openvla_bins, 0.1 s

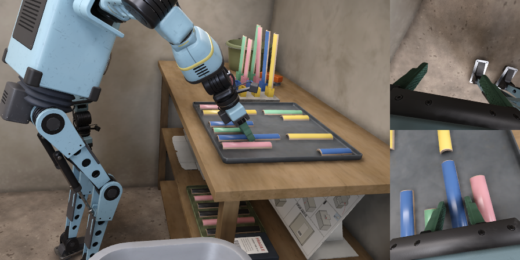R 163 13 1138, 50 75 44, 22 39 -90, 41. L -565 134 1899, -7 92 39, 61 35 -71, 110. Base. Camera 1287, 7 -92 -39

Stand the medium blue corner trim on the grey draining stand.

128 128 128 128 128 128 2 128 128 128 128 128 128 255 128 128 128
